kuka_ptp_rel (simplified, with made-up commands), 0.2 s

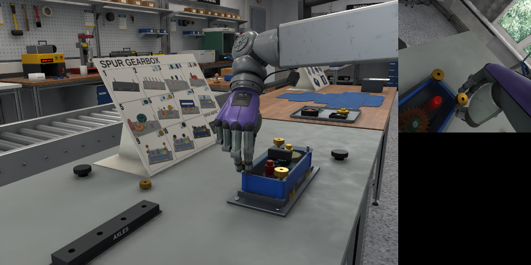R joints 3 85 259 31 -105 -121, 716 53 924, 0 -1 -100, -51 86 0, 19, tips 15 31 122, 24 66 123, 6 65 122, -9 31 78, -18 32 70. Torso joints 692. Base. Camera 304 483 1137, 77 -59 -25, -62 -79 -2

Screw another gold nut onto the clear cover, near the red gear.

PTP_REL {A1 1.62, A2 -0.37, A3 -40.9, A4 4.28, A5 12.68, A6 17.36}
GRIP(2.0)
SET_thumb({thumb_x 0.5, thumb_y 7.7, thumb_z -3.3})
SET_index({index_x -0.3, index_y -4.7, index_z -1.2})
SET_middle({middle_x 0.0, middle_y -4.1, middle_z -1.6})
SET_ring({ring_x 0.0, ring_y 0.0, ring_z -1.0})
SET_little({little_x 1.0, little_y -1.0, little_z -2.0})
